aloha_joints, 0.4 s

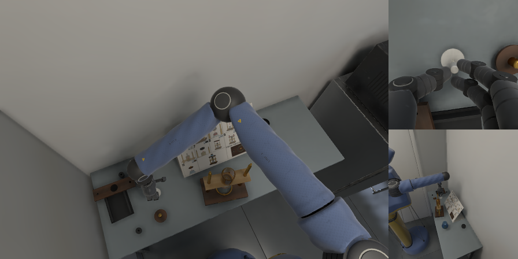R joints 94 5 -122 93 -59 2 20, 703 105 65, 0 0 -100, -92 39 0, 2, tips 0 -14 176, 15 15 179, -15 7 177. Torso joints 876. Base. Camera 322 87 1342, 39 -25 -89, -56 -83 -1
[1.634, 0.092, -2.122, 1.624, -1.024, 0.033, 0.351, 0.01, 0.000, -0.014, 0.176, 0.015, 0.015, 0.179, -0.015, 0.007, 0.177, 0.876, 0.000, 0.000, 0.000]

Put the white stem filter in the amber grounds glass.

[1.717, 0.115, -2.082, 1.689, -1.065, 0.085, 0.386, 0.00, 0.000, -0.009, 0.174, 0.015, 0.008, 0.176, -0.015, 0.007, 0.176, 0.877, 0.000, 0.000, 0.000]
